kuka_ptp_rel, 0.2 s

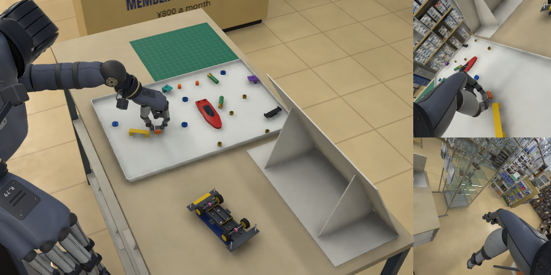R joints 112 52 -75 118 84 -97 65, 472 -189 468, 0 0 -100, 100 0 0, 96, tips 15 -12 123, 21 106 124, 4 106 125, -13 107 122, -28 104 102. L joints -47 7 43 127 29 -56 8, 206 479 21, 0 0 -100, -82 -57 0, 5, tips 15 -33 124, 16 -63 125, 6 -44 69, -10 -40 61, -21 -40 55. Torso joints 735. Base. Camera 789 -418 1010, -30 65 -70, 91 42 0

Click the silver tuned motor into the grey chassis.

L: PTP_REL {A1 -0.08, A2 0.05, A3 0.15, A4 0.32, A5 0.08, A6 -0.28, A7 0.12}
L: GRIP(0.0)
L: SET_middle({middle_x 0.1, middle_y -0.1, middle_z -2.6})
L: SET_ring({ring_x 0.1, ring_y 0.0, ring_z -2.3})
L: SET_little({little_x -0.4, little_y 0.8, little_z -1.0})
